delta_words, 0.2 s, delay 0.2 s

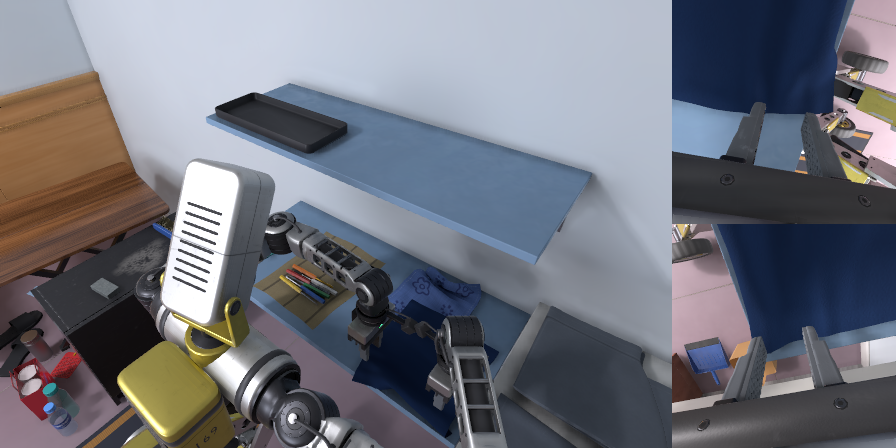R 204 805 428, 0 100 0, 65 0 76, 36. L 59 813 548, 0 100 0, -65 0 -76, 36. Base. Camera 873, -2 63 78, 100 3 0

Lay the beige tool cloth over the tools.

R up 1 away 2 tipaway 0 L left 1 away 1 B500500500
